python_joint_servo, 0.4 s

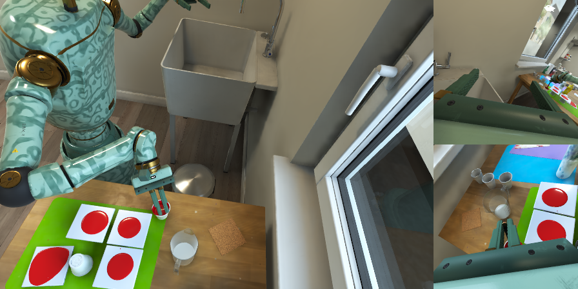R joints 67 73 -63 122 74 -120 -35, 504 -466 146, 41 -59 -69, -85 -52 -6, 9. L joints 10 47 50 112 -93 87 -54, 452 435 354, 75 -65 -7, -64 -76 12, 110. Torso joints 232. Camera 613 -765 849, 2 63 -77, 99 11 12
right.servo_j([1.169, 1.282, -1.101, 2.134, 1.285, -2.101, -0.611])
right.gripper.move(0.009)
left.servo_j([0.180, 0.825, 0.879, 1.959, -1.615, 1.527, -0.949])
left.gripper.move(0.110)
torso.move(0.232)

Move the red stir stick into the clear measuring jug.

right.servo_j([1.171, 1.289, -1.099, 2.165, 1.256, -2.110, -0.627])
right.gripper.move(0.000)
